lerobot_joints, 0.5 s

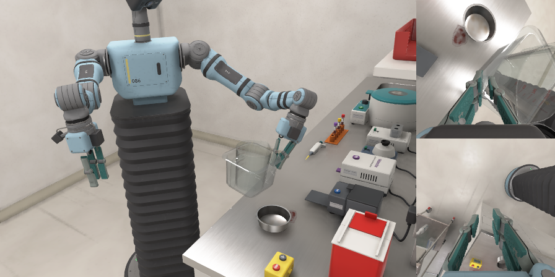R joints 76 -4 37 4 -112 -67, 563 -157 239, 1 8 -100, -95 30 2, 28. L joints 39 44 63 62 -108 -17, 435 407 140, 10 -43 -90, -14 -90 41, 11. Torso joints 487. Camera 1411 38 708, -90 13 -42, 16 99 -5
{"right_j1.pos": 75.7, "right_j2.pos": -4.1, "right_j3.pos": 37.4, "right_j4.pos": 4.0, "right_j5.pos": -112.3, "right_j6.pos": -66.7, "right_grip.pos": 24, "left_j1.pos": 38.6, "left_j2.pos": 43.6, "left_j3.pos": 63.4, "left_j4.pos": 62.0, "left_j5.pos": -108.2, "left_j6.pos": -17.2, "left_grip.pos": 9, "t1.pos": 486.9}

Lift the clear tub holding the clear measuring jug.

{"right_j1.pos": 77.7, "right_j2.pos": -4.7, "right_j3.pos": 35.3, "right_j4.pos": 8.0, "right_j5.pos": -111.9, "right_j6.pos": -95.1, "right_grip.pos": 24, "left_j1.pos": 46.7, "left_j2.pos": 27.0, "left_j3.pos": 62.0, "left_j4.pos": 50.4, "left_j5.pos": -108.9, "left_j6.pos": -10.6, "left_grip.pos": 0, "t1.pos": 487.0}
